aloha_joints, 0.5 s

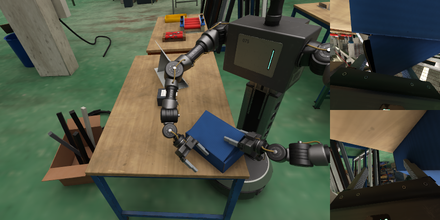R joints 76 6 -121 53 -6 45 64, 583 72 848, -20 82 -53, -97 -24 0, 100. L joints 56 56 -101 115 1 21 40, 399 104 919, 7 -98 -19, 99 4 14, 81. Torso joints 757. Base. Camera 995 406 1633, -44 -62 -65, -77 64 -9
[0.982, 0.969, -1.759, 2.005, 0.009, 0.361, 0.701, 0.73, 1.321, 0.096, -2.103, 0.920, -0.104, 0.792, 1.111, 0.91, 0.757, 0.000, 0.000, 0.000]

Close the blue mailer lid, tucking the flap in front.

[0.928, 0.954, -1.773, 1.972, 0.056, 0.361, 0.558, 0.71, 1.319, 0.093, -2.103, 0.910, -0.105, 0.799, 1.112, 0.91, 0.756, 0.000, 0.000, 0.000]
